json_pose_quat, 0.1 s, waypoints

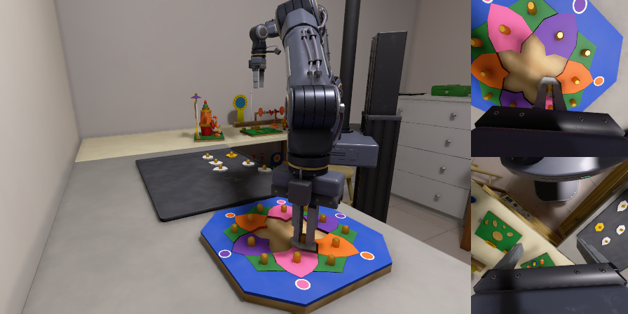R 342 -90 281, 0 0 -100, 0 100 0, 110. L 71 743 37, 0 1 -100, -96 26 0, 11. Base. Camera 56 1183 304, 29 -92 -27, -95 -30 -2
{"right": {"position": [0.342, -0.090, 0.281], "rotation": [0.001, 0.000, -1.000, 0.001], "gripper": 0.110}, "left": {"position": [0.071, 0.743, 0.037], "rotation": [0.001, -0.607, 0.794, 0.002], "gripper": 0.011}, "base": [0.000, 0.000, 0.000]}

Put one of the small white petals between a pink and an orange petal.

{"right": {"rotation": [0.000, 0.000, -1.000, 0.000]}, "left": {"position": [0.069, 0.745, 0.034], "rotation": [0.002, -0.610, 0.792, 0.002], "gripper": 0.000}}
